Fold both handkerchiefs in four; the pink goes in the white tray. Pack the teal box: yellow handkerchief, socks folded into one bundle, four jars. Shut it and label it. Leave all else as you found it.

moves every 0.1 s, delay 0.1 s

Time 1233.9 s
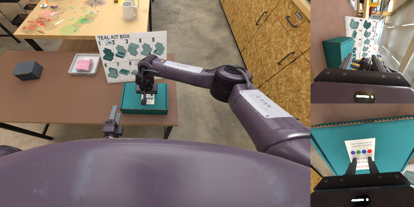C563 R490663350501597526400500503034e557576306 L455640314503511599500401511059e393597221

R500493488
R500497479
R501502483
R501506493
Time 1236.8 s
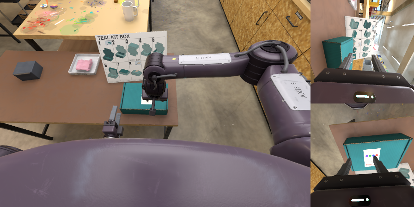C563 R504642328500596527400500503067e574555309 L455640314503511599500401511059e393597221

R526473482e520460497
R525475483499500499506e519459494
R524477484e516460492
R520480486e514464491
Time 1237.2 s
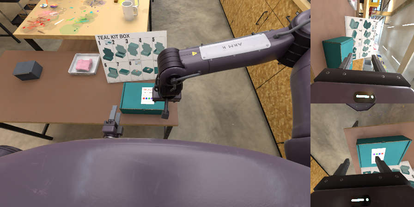C563 R515631321501596526400500503080e582537307 L455640314503511599500401511059e393597221

R512488491e509478494
R504496497
hold
hold
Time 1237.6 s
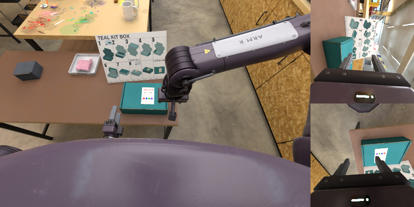C563 R518628319501597526400500503080e584532305 L455640314503511599500401511059e393597221

hold
hold
L484493497500500500508
L466486496500500500514
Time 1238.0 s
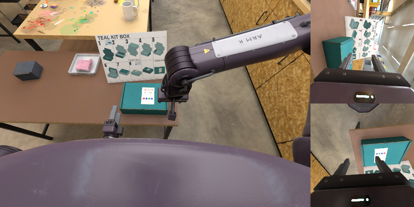C563 R517628319501597526400500503080e583532305 L452639314503511599500401511059e390594222

L460484495e474465500
L460485495500499500518e477465500
L461484495e479463502
L464484496501500500500e481464508
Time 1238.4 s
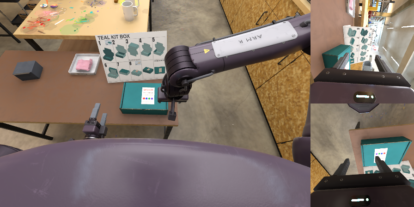C563 R518628319501597526400501503080e584532305 L434632312503511599500401511081e380578223

L479490497
hold
hold
hold
